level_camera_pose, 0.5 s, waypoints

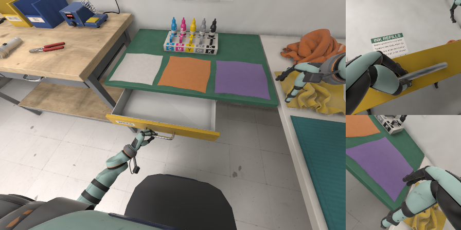R 355 302 265, 0 100 0, 17 0 99, 81, tips 13 -8 104, 18 86 105, 3 86 106. L -109 528 194, 75 49 45, -12 77 -63, 0, tips 13 -36 103, 18 -42 105, 4 -35 101. Base. Head 10 46. Camera 1244, -4 87 50, 100 4 0
R589576316500600500517500599081t500500500i500500500m500500500 L473632298575549545488577437000t500500500i500500500m500500500 B500500500 E500500

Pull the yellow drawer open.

R589575316500600500517500599080 L472631295575549545488577437000t505471483i497527483m501503498
